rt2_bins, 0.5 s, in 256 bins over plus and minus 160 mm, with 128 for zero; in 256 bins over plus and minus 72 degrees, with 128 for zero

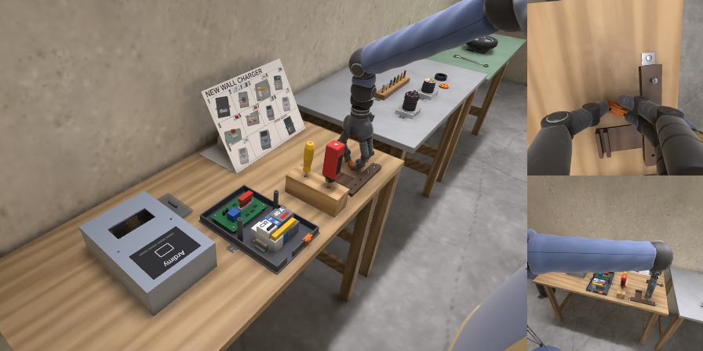R 649 -855 33, -4 1 -100, -98 19 4, 20, tips 0 -21 175, 15 15 175, -15 27 178. Base. Camera 202 212 790, 50 -63 -60, -77 -63 2

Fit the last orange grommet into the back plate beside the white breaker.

0 111 126 162 131 127 122 247 128 128 128 128 127 128 128 126 127 128 128 128
